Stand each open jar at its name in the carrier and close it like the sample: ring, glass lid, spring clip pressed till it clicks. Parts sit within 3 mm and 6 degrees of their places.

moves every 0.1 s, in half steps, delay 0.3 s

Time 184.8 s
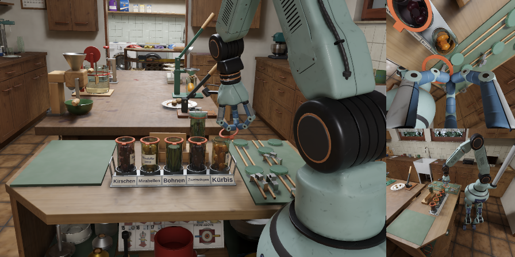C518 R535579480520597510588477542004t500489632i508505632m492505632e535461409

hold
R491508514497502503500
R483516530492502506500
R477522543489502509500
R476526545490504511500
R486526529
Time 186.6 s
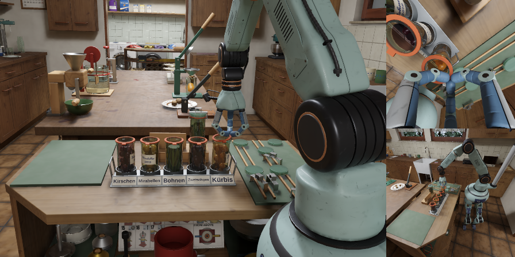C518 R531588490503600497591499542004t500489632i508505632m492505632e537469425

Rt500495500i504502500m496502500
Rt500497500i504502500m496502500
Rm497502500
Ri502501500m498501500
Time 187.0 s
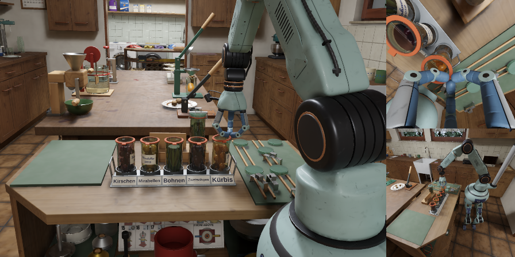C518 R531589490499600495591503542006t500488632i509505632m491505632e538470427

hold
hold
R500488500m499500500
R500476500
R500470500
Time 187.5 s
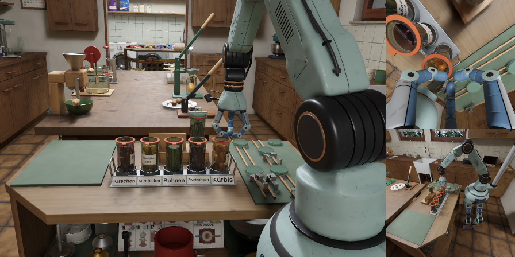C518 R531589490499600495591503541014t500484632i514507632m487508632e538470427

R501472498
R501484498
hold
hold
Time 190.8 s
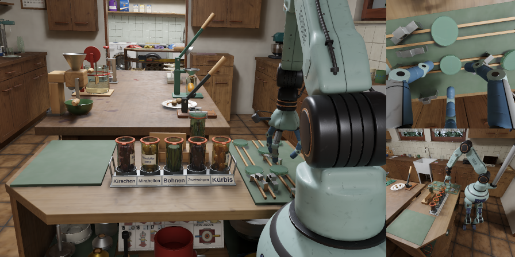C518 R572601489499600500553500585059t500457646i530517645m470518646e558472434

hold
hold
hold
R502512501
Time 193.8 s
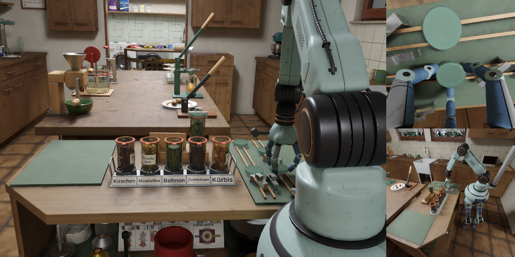C518 R572612489500600500553500585054t500465646i531517646m469517646e559479441

R420410500498470499500
R400432502498460499500
R387448502500454500500
R380464499500452500500
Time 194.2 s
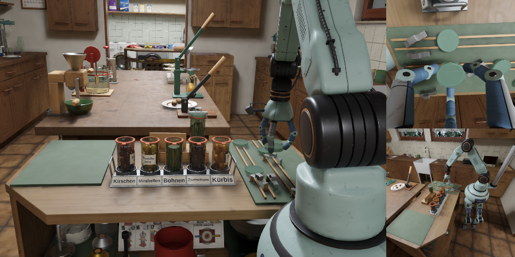C518 R564592489500600500543500590054t500465646i531517646m469517646e555469430

R374476499498452499500
R375484500497450501500
R375490502499450502500
R373492501499450502500
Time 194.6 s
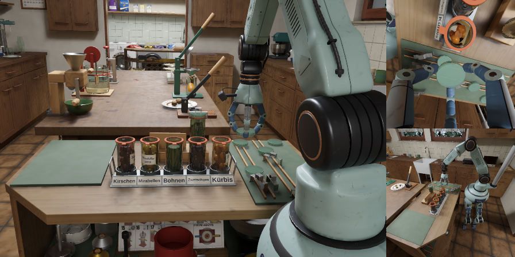C518 R539582489501600500510500599054t500465646i531517646m469517646e543465421

R375490500499450502500
R373490501499450502500
R375492500499450502500
R375492500499450502500
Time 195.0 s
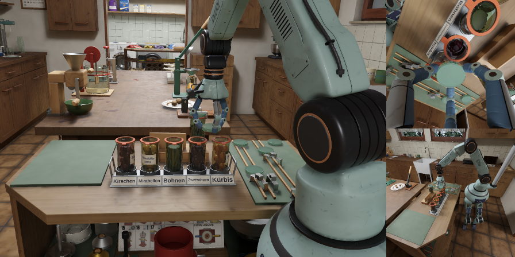C518 R512579489501600499473501596054t500465646i531517646m469517646e532467420

R375492500499450502500
R375494500499450502500
R373496501501450503500i485494495m515494496
R379500501501452503500
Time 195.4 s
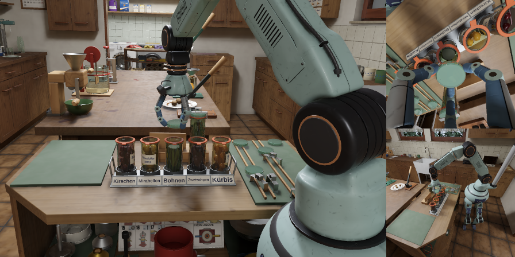C518 R485577489501600499440501580054t500465646i531517646m469517646e521473421

R390506501499456502500
R420514500499468502500
R453518501499480502500
R481512500
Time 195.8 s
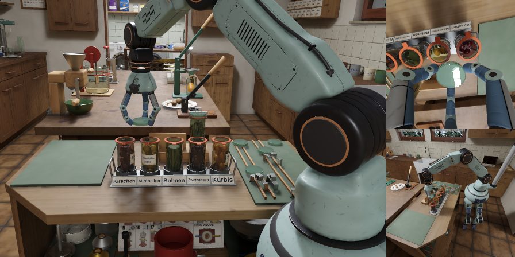C518 R459577490501600499415501553054t500466646i530518646m469518646e509484423

R496504499502498501500
R500500500
hold
hold
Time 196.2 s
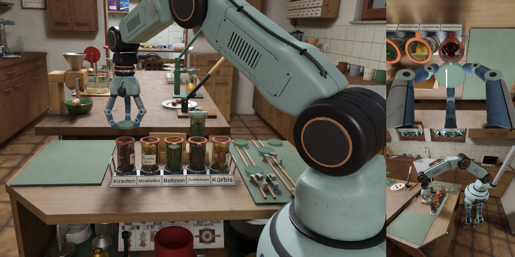C518 R449580490501600499409501541054t500466646i530518646m469518646e503493426

hold
hold
R502504488
R502510475
R503516461499500502500
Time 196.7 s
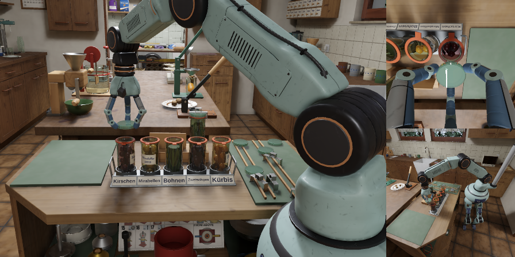C518 R450580490501600500409501541054t500466646i530518646m469518646e503492426

R505520453
R503522465
R502522482
R500520494
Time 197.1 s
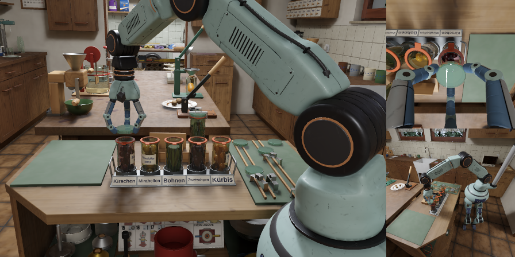C518 R450582483500600500409500541054t500466646i530518646m469518647e503489423

R500514500
hold
hold
R500502500t500507498i489495497m511495497
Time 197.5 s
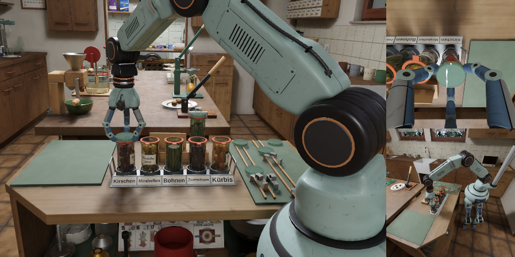C518 R450587480500600499409500541054t500466646i530518646m469518647e502487420

Rt500502499i496498499m504498499
Rt500499500i501500500m499501500
Rt500497500i503501500m497502500
Rt500496500i504502500m496502500
hold
Rt500497500
hold
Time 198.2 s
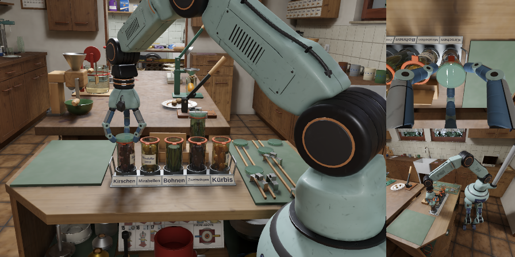C518 R450587480500600499409500541059t500463646i533519646m467519647e502488420

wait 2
R502484501
R508468503t500498500i501501500m499500500
R535454508
R569450515
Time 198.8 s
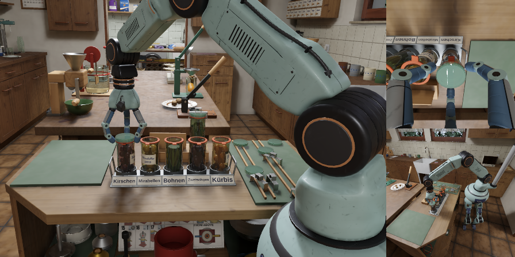C518 R450587480500600499409500541065t500460646i535520646m465521647e502488420

R594460521
R609474526
R612488525
R612494525
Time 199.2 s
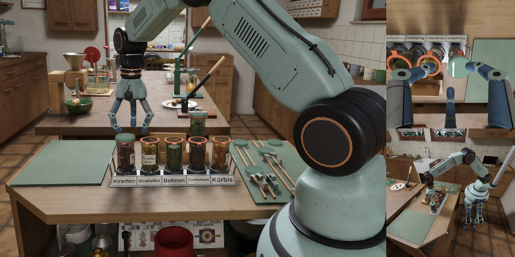C518 R458579481500600500409500541067t500458646i536521646m464520647e508481419

R613498528
R614504530501502498500
R612506536
R609508539501500498500
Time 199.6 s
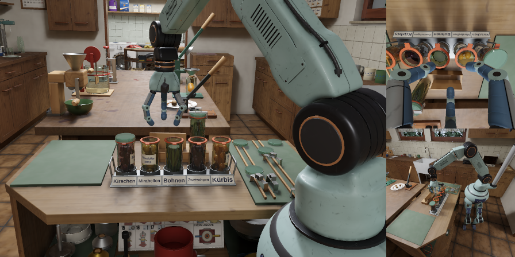C518 R482575487499600499409500541067t500458646i536521646m464520647e519473419

R608512543
R609516547
R603518550
R604518554
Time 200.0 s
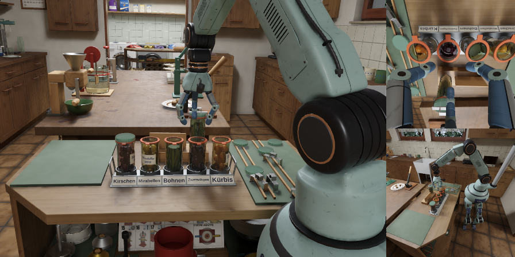C518 R506576494499600500409499542067t500458646i536521646m464520647e529470422

R601522557
R598526559
R595528562
R595530564
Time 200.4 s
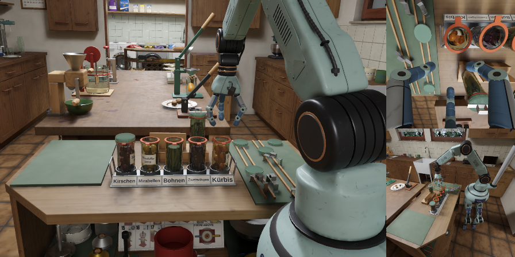C518 R529580505499600499409500542067t500458646i536521646m464520647e539473431

R595536564
R589542562
R578550556
R567556546
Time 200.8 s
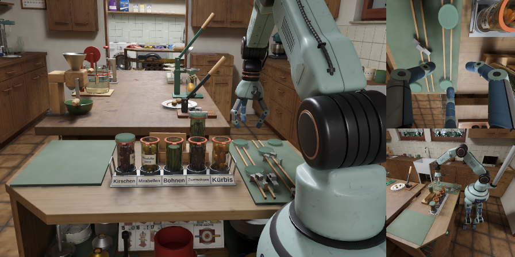C518 R550585518499600499409500542067t500458646i536521646m464520647e549482442

R543550529
R520538515
R504520506503500499500
hold
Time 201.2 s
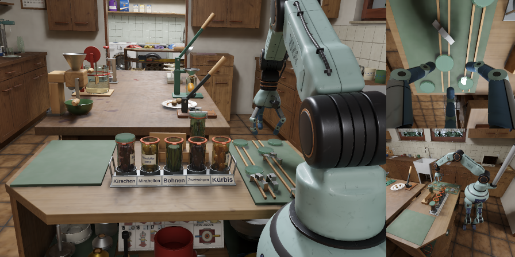C518 R567596530499600499409500542067t500458646i536521646m464521647e559495453

hold
hold
hold
hold
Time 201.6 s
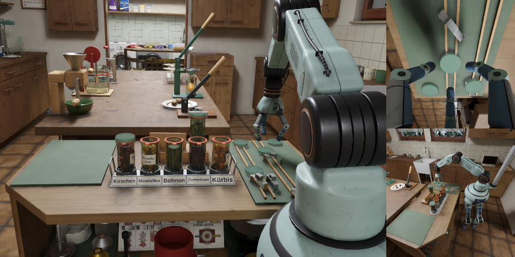C518 R570601532500600500409500542067t500458646i536521646m464520647e561499455

hold
R500514500
R500528500
R500546500501500498500
R500556500
R500550500
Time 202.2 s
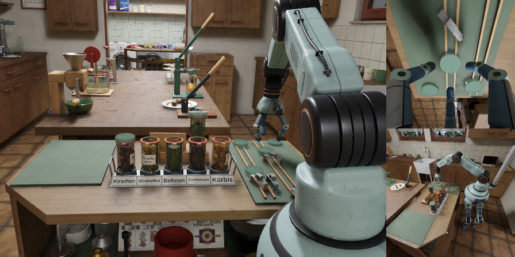C518 R570602532500600500409500542067t500458646i536521646m464520647e561499455

R500532500
R500516500
hold
hold
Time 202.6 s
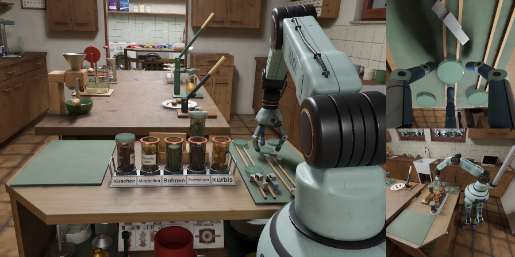C518 R570612532501600500409500542067t500458646i536521646m464520647e560505458

Rt500504500i496498500m504498500
hold
Rt500504500i496498500m504498500
Rt500504500i496497500m504498500
Rt500504500i496497500m504498500
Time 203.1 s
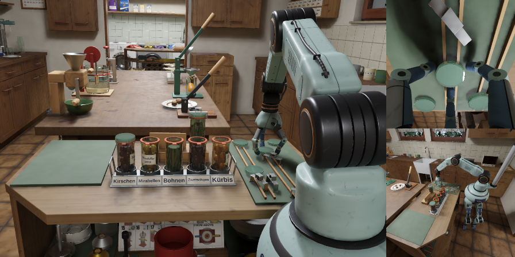C518 R570614532501600500409500542066t500459646i535521646m465520647e560506458

Rt500499500i500499500m501500500
Rt500503500i495497499m505497499
Rt500508498i490494497m511494497
Rt500512497i486492495m514491495
hold
Ri487493496
